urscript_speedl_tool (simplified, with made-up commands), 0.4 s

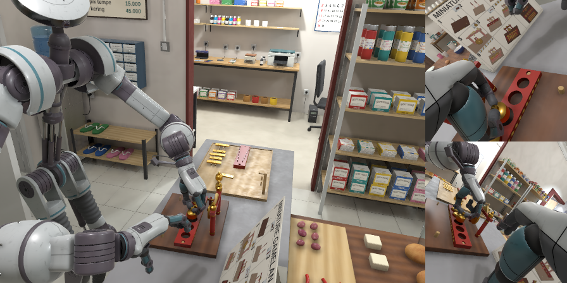R -107 626 670, 33 87 36, 58 -48 66, 119, tips 21 -14 152, 30 130 154, 6 130 154. L -45 694 924, 3 100 -4, -69 5 72, 0, tips 24 -44 133, 27 -71 135, 9 -56 79. Base. Camera 1620, 1 41 91, 100 -4 0

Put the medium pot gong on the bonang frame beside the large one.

right: speedl(in_tool([0.000, 0.000, 0.000, 0.00, 0.00, 0.00]), a=5)
right: rq_move(0)
right: set_thumb([0.000, 0.000, 0.000])
right: set_index([0.000, 0.000, 0.000])
right: set_middle([0.000, 0.000, 0.000])
left: speedl(in_tool([0.000, -0.001, 0.006, 0.00, 0.00, 0.00]), a=5)
left: rq_move(255)
left: set_thumb([0.000, 0.000, 0.000])
left: set_index([0.000, 0.000, 0.000])
left: set_middle([0.000, 0.000, 0.000])
set_base([0.000, 0.000, 0.000])
